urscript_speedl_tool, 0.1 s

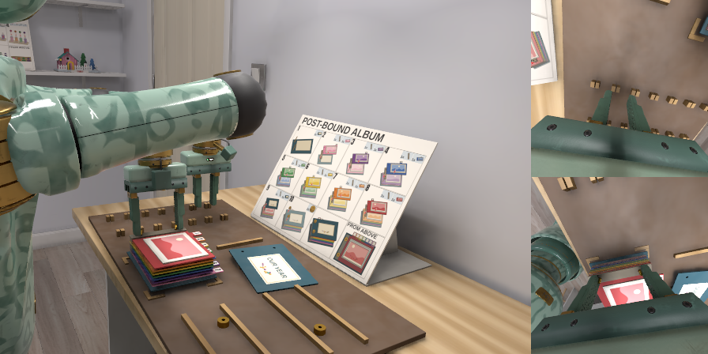R -194 326 828, 7 99 -12, 86 0 52, 74. L -127 334 1027, 1 100 0, -86 1 -51, 28. Camera 401, 1 25 97, 100 -5 0

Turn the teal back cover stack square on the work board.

speedl(in_tool([0.000, -0.001, 0.007, -0.01, -0.10, 0.00]), a=5) # right
rq_move(107) # right
speedl(in_tool([0.000, 0.000, 0.000, 0.00, 0.00, 0.00]), a=5) # left
rq_move(190) # left
